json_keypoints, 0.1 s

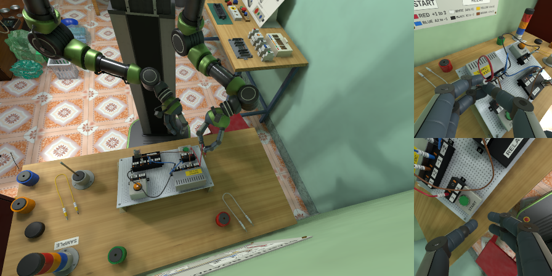R 285 132 88, 48 23 -85, -46 -75 -47, 17, tips 0 -17 146, 12 16 146, -12 16 147. L 416 225 181, 72 -40 -57, -49 -87 -2, 0, tips 0 8 144, 12 -8 146, -12 1 143. Base. Camera 733 119 801, -49 16 -86, 9 99 13
{"right": {"points": [227.5, 104.5, 189.2, 293.4, 146.2, 96.1, 276.4, 118.5, 79.0], "thumb": [0.0, -17.4, 145.5], "index": [11.5, 16.3, 146.2], "middle": [-11.5, 16.5, 146.8]}, "left": {"points": [329.7, 273.3, 248.9, 411.2, 216.7, 180.6, 421.1, 234.1, 180.9], "thumb": [0.0, 7.5, 144.2], "index": [11.5, -7.8, 145.8], "middle": [-11.5, 1.2, 143.5]}, "base": [0.0, 0.0, 0.000]}

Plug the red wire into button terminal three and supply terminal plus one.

{"right": {"points": [239.6, 95.1, 183.6, 298.2, 140.2, 87.4, 278.9, 114.3, 70.4], "thumb": [0.0, -17.5, 145.6], "index": [11.5, 17.0, 146.4], "middle": [-11.5, 16.1, 146.7]}, "left": {"points": [331.1, 257.3, 246.5, 412.5, 196.7, 181.6, 421.1, 214.8, 178.7], "thumb": [0.0, -6.1, 137.5], "index": [11.5, 10.5, 136.7], "middle": [-11.5, 7.6, 140.1]}, "base": [0.1, 0.0, 0.000]}
